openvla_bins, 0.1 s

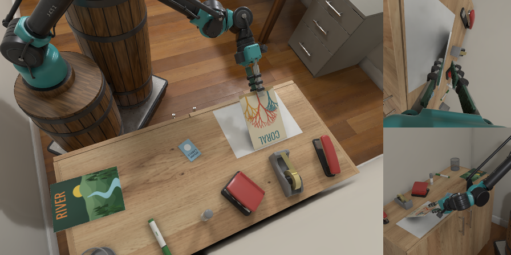R 241 -130 845, 29 95 15, 28 7 -96, 20. Camera 782, 9 -45 -89

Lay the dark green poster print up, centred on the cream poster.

128 128 129 128 128 128 52
